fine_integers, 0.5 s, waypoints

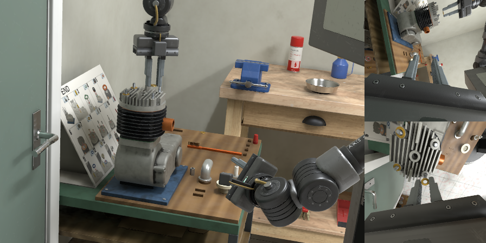R 622 -118 1145, 0 1 -100, -100 4 0, 18. L 537 224 1031, 1 -100 -9, -53 -8 84, 30. Base. Camera 1110 1360 1542, -35 -89 -31, -94 34 8
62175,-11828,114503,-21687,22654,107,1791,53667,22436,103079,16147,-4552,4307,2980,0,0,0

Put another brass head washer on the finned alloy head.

62045,-11923,113098,-21681,22658,103,1280,53662,22513,103068,16201,-4524,4265,2980,8,-4,9
